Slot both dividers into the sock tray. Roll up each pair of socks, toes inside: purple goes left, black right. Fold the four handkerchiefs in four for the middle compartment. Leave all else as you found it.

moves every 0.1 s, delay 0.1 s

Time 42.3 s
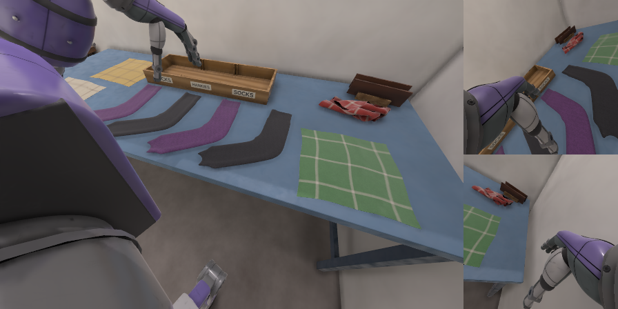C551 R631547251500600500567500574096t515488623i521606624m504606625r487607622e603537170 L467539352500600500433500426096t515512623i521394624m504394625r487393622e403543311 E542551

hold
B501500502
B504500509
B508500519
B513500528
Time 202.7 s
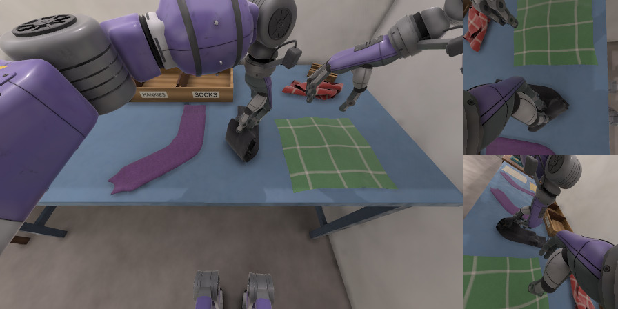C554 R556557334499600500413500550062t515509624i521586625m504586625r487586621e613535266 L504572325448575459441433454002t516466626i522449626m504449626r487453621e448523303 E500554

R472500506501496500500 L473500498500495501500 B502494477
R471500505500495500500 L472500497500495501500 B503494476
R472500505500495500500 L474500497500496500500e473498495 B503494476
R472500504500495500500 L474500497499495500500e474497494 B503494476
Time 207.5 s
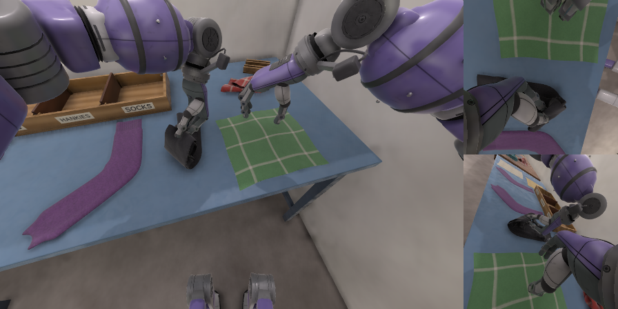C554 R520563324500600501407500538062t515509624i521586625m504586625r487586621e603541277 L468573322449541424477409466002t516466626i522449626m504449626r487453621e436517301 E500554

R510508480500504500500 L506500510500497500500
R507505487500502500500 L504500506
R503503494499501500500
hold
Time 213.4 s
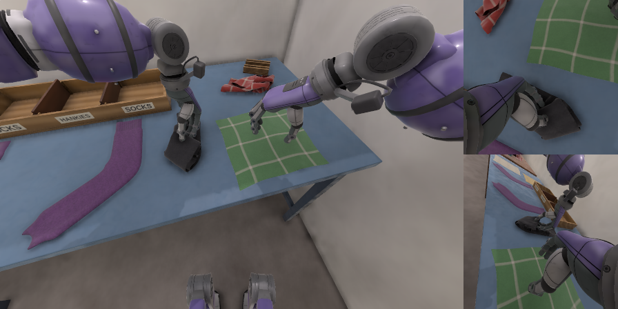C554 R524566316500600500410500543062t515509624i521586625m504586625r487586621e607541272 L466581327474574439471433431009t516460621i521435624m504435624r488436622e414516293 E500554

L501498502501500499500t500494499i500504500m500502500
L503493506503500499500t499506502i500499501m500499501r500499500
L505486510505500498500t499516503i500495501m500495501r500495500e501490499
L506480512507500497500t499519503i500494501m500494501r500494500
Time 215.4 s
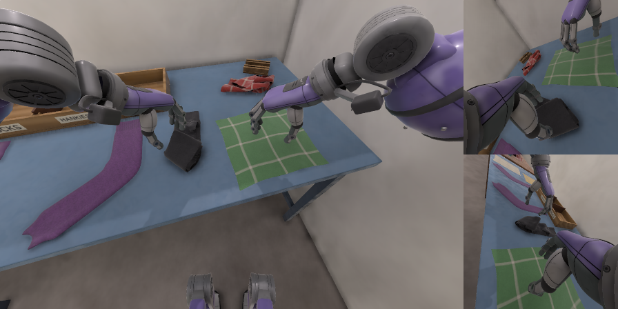C554 R524566316500600500410500543062t515509624i521586625m504586625r487586621e607541272 L462567315500600500451500413057t515489624i521417625m504417625r488417622e382516261 E500554

L499504498503501498500
L498508496506503496500t500499500i500501500r500501500
L497512494508504494500m500501500
L497514493510505493500i500502500m500502500r500502500
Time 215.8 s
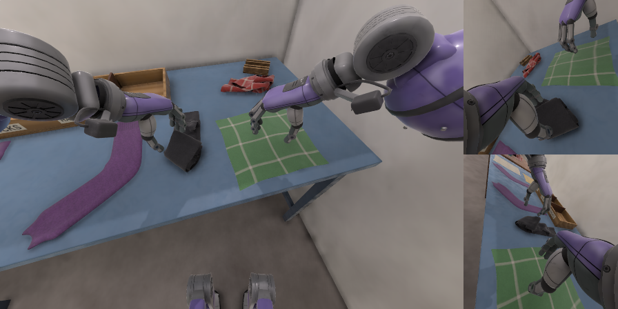C554 R524566316500600500410500543062t515509624i521586625m504586625r487586621e607541272 L462570314505600508448509415056t515488624i521418625m504417625r488417622e379519256 E500554

L497515493511506492500t500495500i500503500m500501500
L497516493512506492500t500499500i500502500m500502500
L497516494511505493500t500495500i500503500r500501500
L499517496510504493500t500501500i500500501
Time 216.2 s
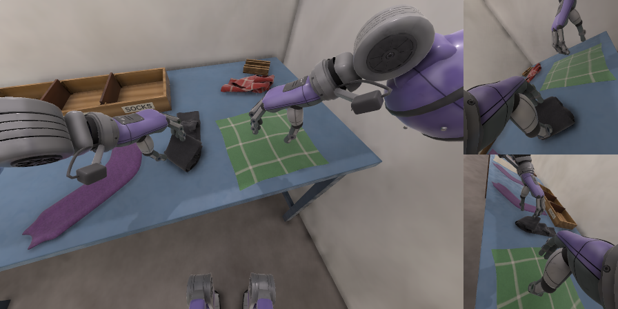C554 R524566316500600500410500543062t515509624i521586625m504586625r487586621e607541272 L461576312517596523443529423051t515485624i521421625m504419625r488419622e375526244 E500554

L501519499508502494500i500499500
L502521501506501495500
L502517503505500497500
L502511503503500498500
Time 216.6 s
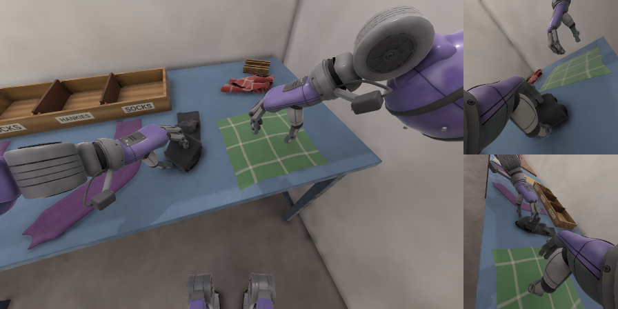C554 R524566316500600500410500543062t515509624i521586625m504586625r487586621e607541272 L462584312525592531444540427052t515486624i521420625m504420625r488419622e375529242 E500554

L502506502
L500502501
hold
L500501501501500500500
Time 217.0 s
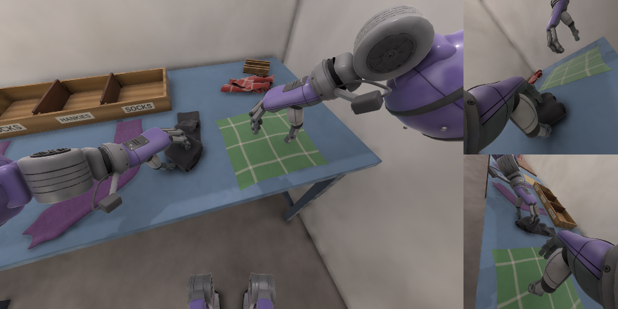C554 R524566316500600500410500543062t515509624i521586625m504586625r487586621e607541272 L463585313526591533444542428051t515485624i521420625m504420625r488419622e375530243 E500554

Lt501502500
hold
Lt501502501
Lt500501500r500503500
L500502501499500500500t501495500i500503500m500501500r500506500
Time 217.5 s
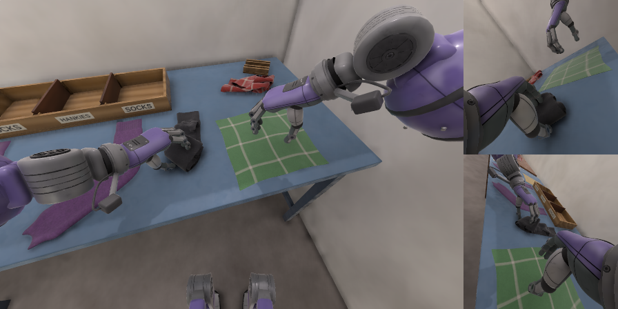C554 R524566316500600500410500543062t515509624i521586625m504586625r487586621e607541272 L463585313526591533444542429051t515486624i521420625m504420625r488420622e375530242 E500554

L500502501499500501500t501490499i500506500m500503500
L500502502499499501500t501484498i500509499m500505499
L500501502499499501500t501484497i500510499m500506499r500503500
L500500501499500501500t501487498i500509499m500507499r500505500
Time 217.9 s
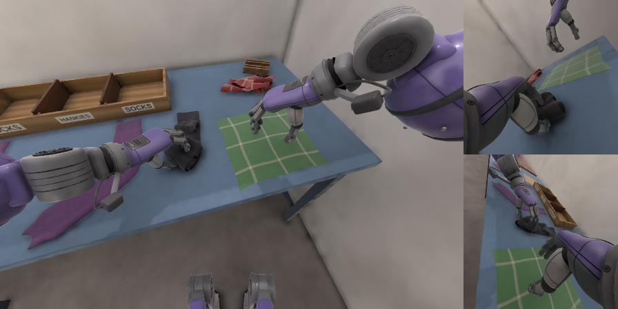C554 R524566316500600500410500543062t515509624i521586625m504586625r487586621e607541272 L463586313525592532444540427029t516471622i521429624m504425624r488425622e375530244 E500554

L500500500499500501500t501492498i500507499m500506499r500506500
L500501500499500501500t500494499i500506499m500506500r500506500
L500501501499500501500t500495499i500505499m500505500r500506500
L500500501498500501500t500496499i500504499m500504500
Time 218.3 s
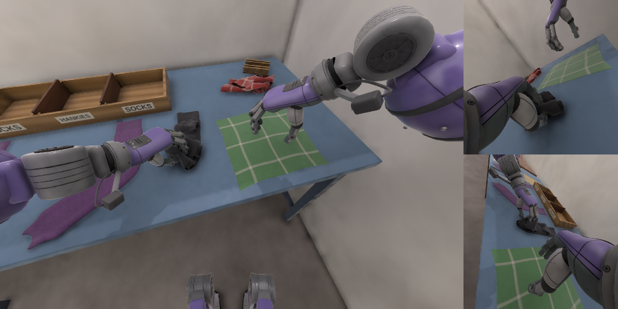C554 R524566316500600500410500543062t515509624i521586625m504586625r487586621e607541272 L463586313524592530444538427013t516462621i521437623m504432624r488432622e375530244 E500554

L500500501t500496500i500504500m500504500r500504500
L500501501499500501500t500496500i500504500m500504500r500504500
L500501500499500501500
L500500500498500501500t500495498i500505499m500504499r500504500
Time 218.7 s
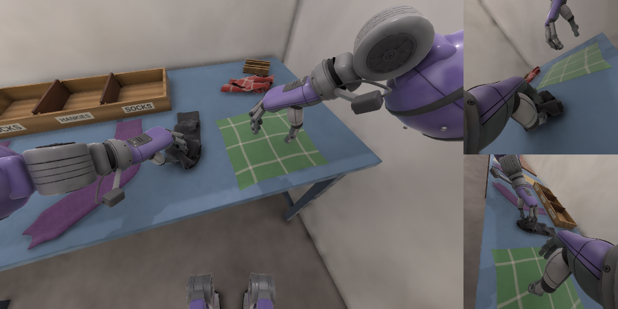C554 R524566316500600500410500543062t515509624i521586625m504586625r487586621e607541272 L463586314522593528443536426007t516460621i521439624m504436624r488437622e376530245 E500554

L501500501498500501500t500494498i500505499m500504499r500504500
L501501501499500501500i500505499
L500501501499500501500t500494498i499505499m500503500
L500501500499499501500t500493498i499506499r500502499
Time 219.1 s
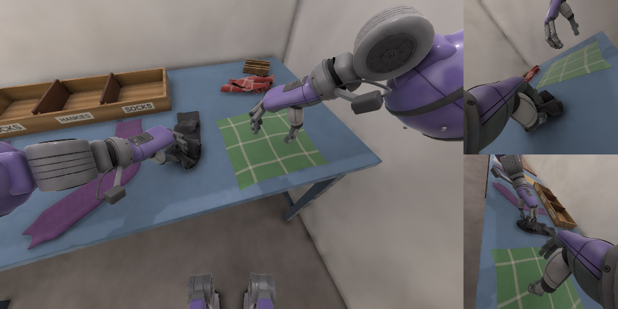C554 R524566316500600500410500543062t515509624i521586625m504586625r487586621e607541272 L463586314521594526442534426005t516459621i521440624m504438624r488440622e376529247 E500554

L500501500498499501500m500503500
L500501501498500501500t501492497i500506498m500503499r500502500
L500501501t501491497i500507498m500504499r500503500
hold
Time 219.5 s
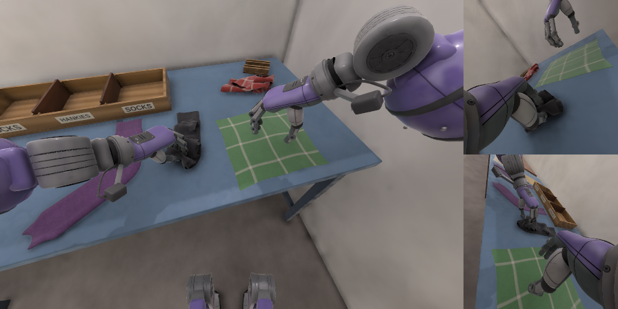C554 R524566316500600500410500543062t515509624i521586625m504586625r487586621e607541272 L463586314519595525442531425004t516460622i521441625m504440624r487442622e376529248 E500554

hold
Lt500490497i500507498
Lm501503499
Li500508497
Lt501489496m500504499r500502500
Lm500504499
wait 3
L501497502497498502500e502494508
L501494504494497505500
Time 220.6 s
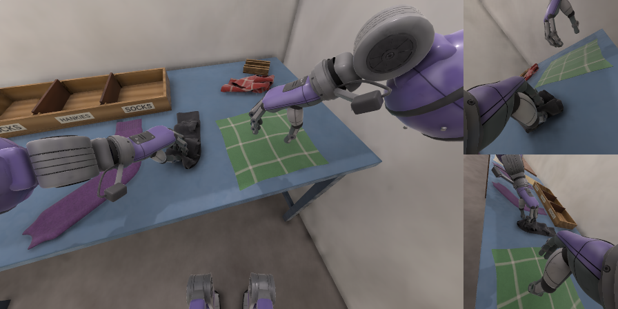C554 R524566316500600500410500543062t515509624i521586625m504586625r487586621e607541272 L463586314519595524443531424004t517460623i521441625m504441624r487444622e377528249 E500554

L502490505491496507500
L503487506489495508500
L503487507488494508500
L503488508488493507500
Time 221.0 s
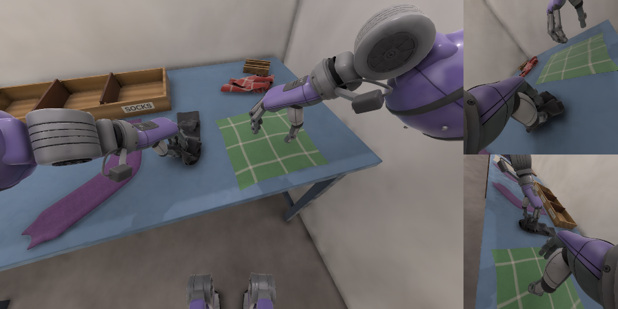C554 R524566316500600500410500543062t515509624i521586625m504586625r487586621e607541272 L463582316507599511446514417003t516460623i521441625m504441624r487445622e381522259 E500554

L503489508488493507500
L503491509488492506500i499508498
L503492510488491506500
L502493510488491506500e519484523
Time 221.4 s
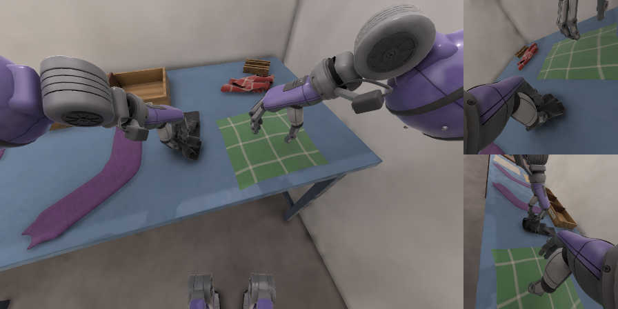C554 R524566316500600500410500543062t515509624i521586625m504586625r487586621e607541272 L464577319497600493456492411003t516460623i521441625m504441624r487445622e388516270 E500554

L502494510488492505500i499509497m500504499r500501500e518485520
L502494511488492505500t501488496
L502496511488492505500
L502496512488491505500t501487495
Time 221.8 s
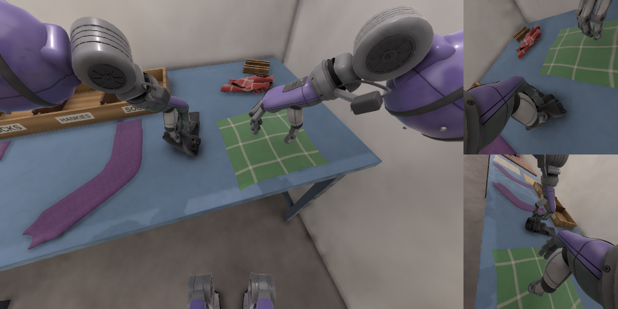C554 R524567316500600500410500543062t515509624i521586625m504586625r487586621e607541272 L465575322492596474468473409003t516461623i520442625m504442625r487445622e396511278 E500554

L501498512487491504500i500509497m500504499r500501500
L501500512488492503500
L501500511489492503500
L501500511490492502500t501486495
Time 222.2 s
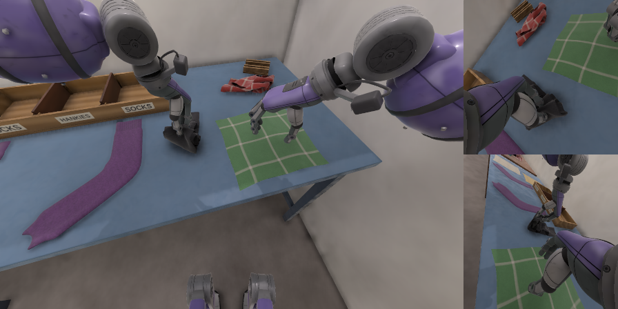C554 R524567316500600500410500543062t515509624i521586625m504586625r487586621e607541272 L465574326491590457481456412003t515461623i521442625m504442625r487446622e402510284 E500554

L501501509492494502500
L500501505494496501500
L500500502m501504498r500501500
L500500501
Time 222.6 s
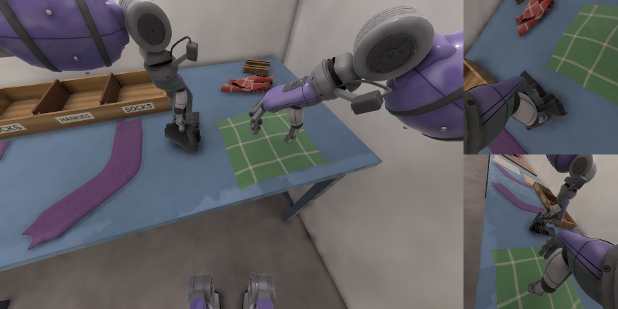C554 R524567316500600500410500543062t515509624i521586625m504586625r487586621e607541272 L466574330493583444490444418003t515461623i521443625m504443625r487446622e408510289 E500554

hold
hold
L499500498497499501500
L499500497493498501500
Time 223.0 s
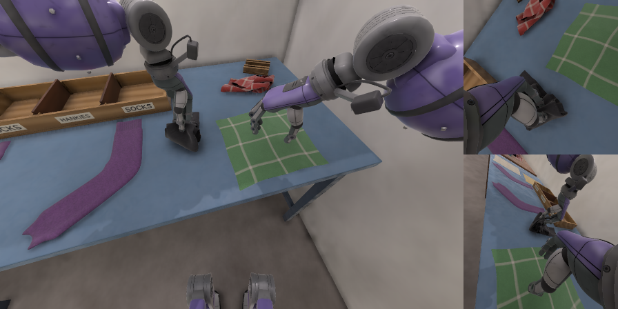C554 R524567316500600500410500543062t515509624i521586625m504586625r487586621e607541272 L466574330493583444491444418003t515461623i521443625m504443625r487447622e409510289 E500554

L500501495490497501500e508500505
L500501494488497501500e510500506
L500502495487497501500
L500503497487496501500
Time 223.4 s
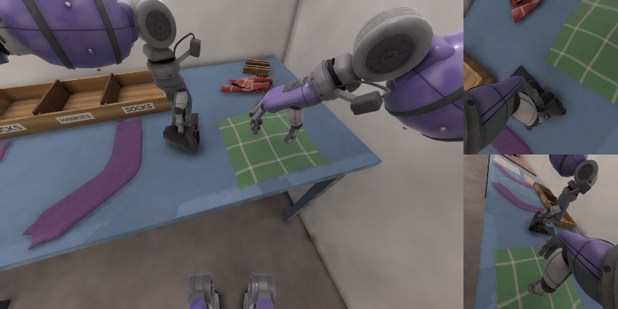C554 R524567316500600500410500543062t515509624i521586625m504586625r487586621e607541272 L466574327495571430496429429003t515461623i521443625m505443625r487447622e413511292 E500554

L500505500487495501500
L500507503488495500500
L500508507490495500500
L500507510492495500500
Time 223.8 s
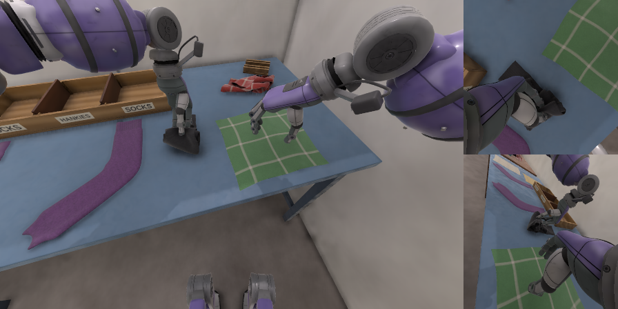C554 R524567316500600500410500543062t515509624i521586625m504586625r487586621e607541272 L466576327500557418501418443003t515461624i521443625m505443625r487447622e419516295 E500554

L500506512494495500500
L500506513496495500500
L500505513498494500500
L500505512499494500500
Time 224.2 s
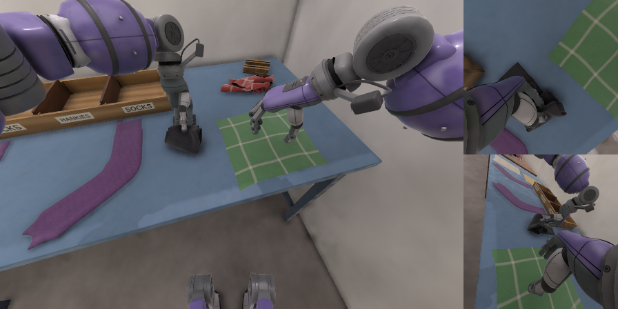C554 R524567316500600500410500543062t515509624i521586625m504586625r487586621e607541272 L466578333508551414505414449003t515461624i521443625m505443625r487447622e425520298 E500554

L499505511500496500500
L499506510501496500500
L500505508502497500500
L500503505502498500500
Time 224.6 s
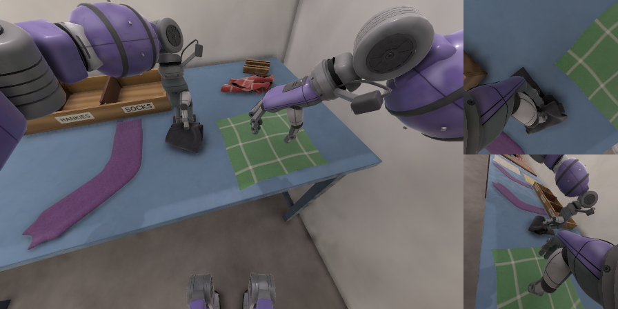C554 R524567316500600500410500543062t515509624i521586625m504586625r487586621e607541272 L466581337513552415508415449003t515461624i521443625m505443625r487447622e428522299 E500554

hold
hold
hold
L500500501
hold
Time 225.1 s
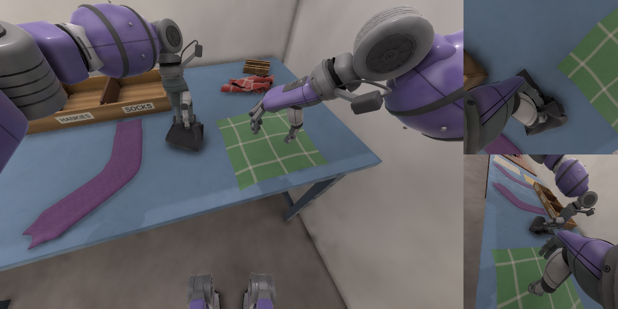C554 R524567316500600500410500543062t515509624i521586625m504586625r487586621e607541272 L466581338514553416509415448003t515461624i521443625m505443625r487447622e428522300 E500554

L500500501502500501500t501490497i500506498m500503499r500499500
L500499502503500501500t500500499i500500499m500498501r500494500
L499498503504500501500t500506501i500496501m500496501r500492500
L499499503504500500500t500506501r500493500
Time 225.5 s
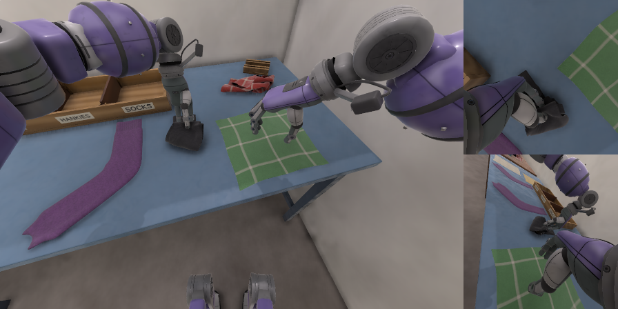C554 R524567316500600500410500543062t515509624i521586625m504586625r487586621e607541272 L466581339513556418510417445007t515463624i521441625m504441625r487442622e427521299 E500554

L500499502503500500500t500510501i500493501m499494500r500493500
L500499502503500501500t500504500i500497500m500498500r500497500
L500499503504500501500t500507500i500494500m500494500r500494500e497493498
L500499503504500500500t500504500
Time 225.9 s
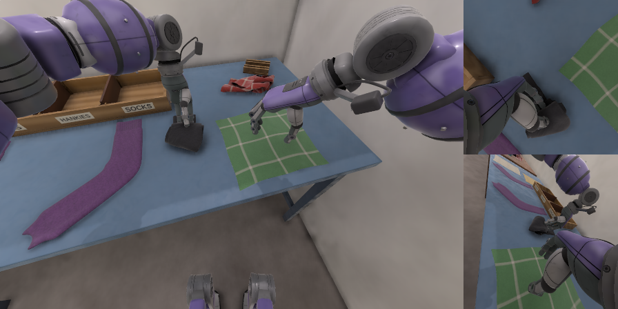C554 R524567316500600500410500543062t515509624i521586625m504586625r487586621e607541272 L466581340512560421510420440020t515471624i521435626m504436626r487436622e426519299 E500554

L500499501502500500500
hold
L500500500
hold
L500500500
hold
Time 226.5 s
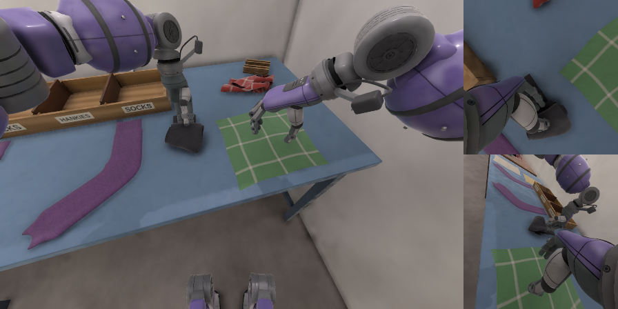C554 R524566316500600500410500543062t515509624i521586625m504586625r487586621e607541272 L466580340512562422510421439027t515474625i521432626m504432626r487432622e426519298 E500554

hold
L499496503502500500500t500501500i500499500m500499500r500498500
L498491507504500501500t501500500i500500499m499500500r500500499
L497485511507501501500t500503500i500497500m500497500r500497500
L497479513510502501500t500501500i500499500m500499500r500499500
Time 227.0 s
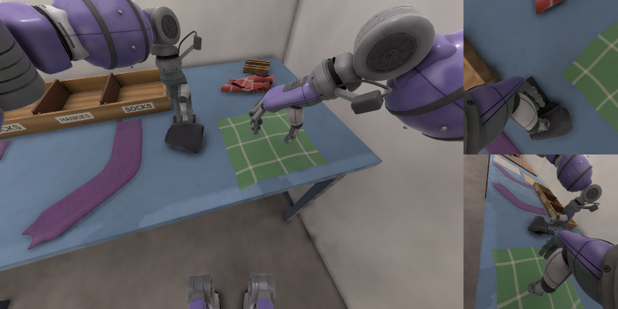C554 R524566316500600500410500543062t515509624i521586625m504586625r487586621e607541272 L465577343511566426511425434028t515475624i521431625m504431626r487431621e425516298 E500554

L498479508513502501500t500505500i500495500m500495500r500495500
L499484500514502502500t500501500i500500499m500499500r500499500
L500486495515502502500t500506500i500495500m500495500r500495500
L501487492515503501500t500501500i500499500m500500499r500499500e478482485
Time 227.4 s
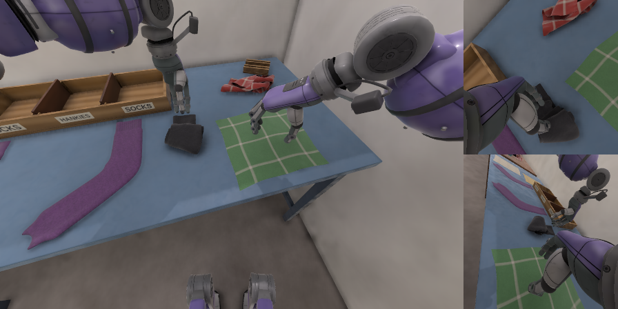C554 R524566316500600500410500543062t515509624i521586625m504586625r487586621e607541272 L464570345508579439510438422034t515478624i521429625m504428626r487428622e420511295 E500554

L501488490515503501500t500506500i500494501m500495500r500494500
L501490488514502502500t500501500i500499500m500499500r500499500
L501491486515502502500t500506500i500495500m500494500r500495500
L501494485515503501500t501500500i500500499m500499500r501500500
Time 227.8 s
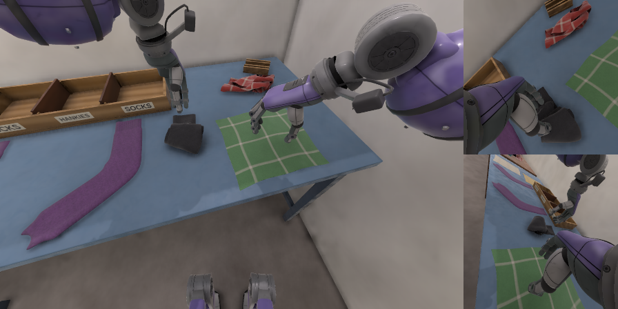C554 R524566316500600500410500543062t515509624i521586625m504586625r487586621e607541272 L465565341503592462508462408043t515482625i521424625m504424625r487423622e408503286 E500554

L501496483514503501500t500505500i500495500m500495500r500495500
L501499481514502501500t500501500i500499500m500499500r500499500
L501500480515502500500t500505500i500495500m500495500r500495500
L501501480515503500500t500501500i500499500m500499500r500499500
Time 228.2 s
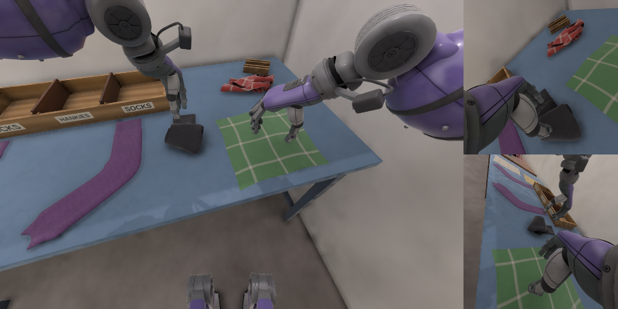C554 R524566316500600500410500543062t515509624i521586625m504586625r487586621e607541272 L465564333501599484504484401051t515486625i521420625m504420625r488420622e400502279 E500554

L501501481514502501500t500505500i500496500m500496500r500496500
L502502482513502501500t500501500i500499500m500499500r500499500
L501502485510502501500t500503500i500497500m500497500r500497500
L500501489507501500500
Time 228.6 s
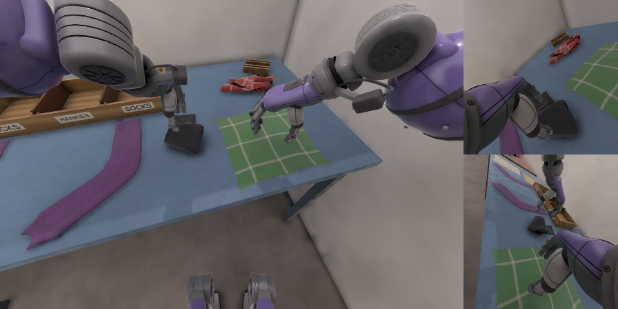C554 R524566316500600500410500543062t515509624i521586625m504586625r487586621e607541272 L465565327500600503501503400057t515489625i521418625m504417625r488417622e395503275 E500554

L500500494504501500500t500502500
hold
hold
L500504499503502500500t500499500
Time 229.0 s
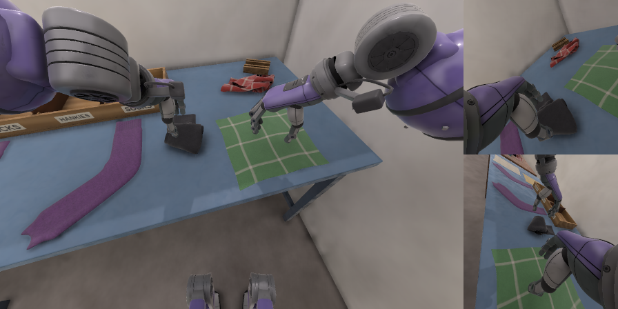C554 R524566316500600500410500543062t515509624i521586625m504586625r487586621e607541272 L465565325500600507500507400060t515491625i521416625m504416625r488415622e394504274 E500554

L499508497506504499500t500498500i500501500m500502500r500502500
L497511496509506499500t500495500i500503500
L497514495511508499500t500498500
L498515495513509499500t500497500m500501500r500502500
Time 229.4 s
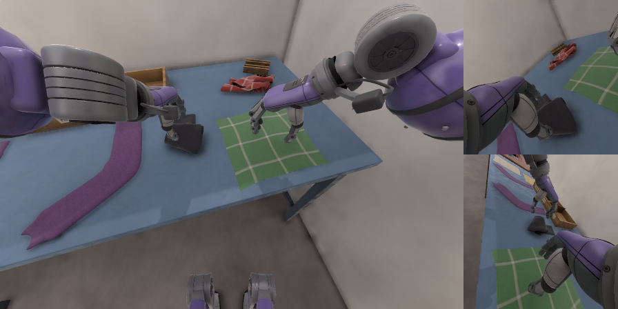C554 R524566316500600500410500543062t515509624i521586625m504586625r487586621e607541272 L465569324502598520492520402055t515487625i521418625m504417625r488417622e390510271 E500554

L498515495513509498500t501492499i500505500m500503500r500502500
L498516497512508498500t500498500i500501500m500501500
L498519499511507499500t500502500m500501500
L499520501510504499500e496518496
